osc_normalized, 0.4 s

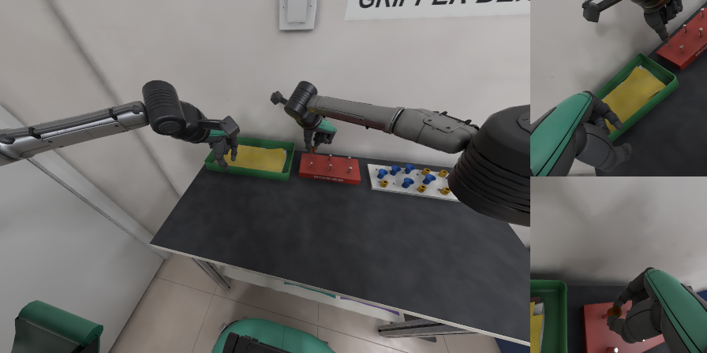R 667 -2 72, -1 -1 -100, 81 -58 0, 4, tips 15 34 124, 15 60 125, 7 45 62, -10 43 56, -22 42 51. L 493 217 129, 0 0 -100, -99 12 0, 12, tips 15 -27 124, 15 -66 126, 6 -43 74, -10 -40 66, -21 -39 60. Base. Head 14 35. Camera 173 22 446, 65 20 -73, 24 -97 -5

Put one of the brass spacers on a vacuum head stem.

[-0.004, -0.009, -0.024, 0.000, 0.000, 0.000, 1.00, 0.000, 0.000, 0.000, 0.000, 0.000, 0.000, 0.000, 0.000, 0.000, 0.000, 0.000, 0.000, 0.000, 0.000, 0.000, 0.000, 0.000, 0.000, 0.000, 0.000, 0.000, 0.74, 0.000, 0.000, 0.000, 0.000, 0.000, 0.000, 0.000, 0.000, 0.000, 0.000, 0.000, 0.000, 0.000, 0.000, 0.000, 0.000, 0.000, 0.000, 0.000, 0.000]
